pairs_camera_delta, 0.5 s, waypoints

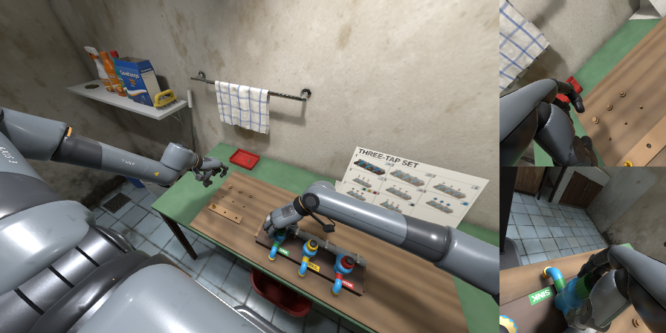R 112 239 607, 1 71 70, -99 9 -8, 48, tips 17 15 124, 27 79 125, 6 79 124, -13 40 66. L -141 56 692, 0 71 70, -62 55 -56, 22, tips 18 -20 108, 26 -73 109, 6 -44 75, -13 -40 66. Base. Camera 702, 0 -72 -69

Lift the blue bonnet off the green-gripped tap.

R: position x=+0 y=+1 z=-2 rotation rx=+0.3 ry=+35.6 rz=+35.8 grip=+1 thumb thumb_x=+0 thumb_y=+0 thumb_z=+0 index index_x=+0 index_y=+0 index_z=+0 middle middle_x=+0 middle_y=+0 middle_z=+0 ring ring_x=+0 ring_y=+0 ring_z=+1 | L: position x=+0 y=+0 z=+0 rotation rx=+0.0 ry=+0.0 rz=+0.0 grip=-1 thumb thumb_x=-1 thumb_y=+0 thumb_z=+0 index index_x=+0 index_y=+0 index_z=+0 middle middle_x=+0 middle_y=+0 middle_z=+0 ring ring_x=+0 ring_y=+0 ring_z=+0 | base forward=+0 left=+0 turn_left=+0.0
